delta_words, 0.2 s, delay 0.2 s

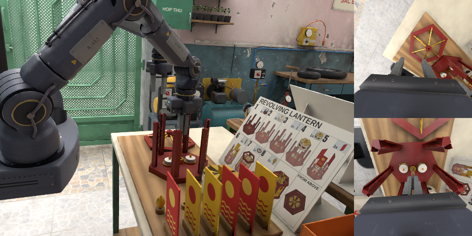R 41 336 888, 0 100 0, 92 0 39, 5. L -65 258 1160, 0 100 0, 79 0 -61, 48. Base. Camera 1251, 2 31 95, 100 -7 0

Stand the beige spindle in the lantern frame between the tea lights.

R down 6 near 1 close 5 L left 1 down 1 near 1 B500500500
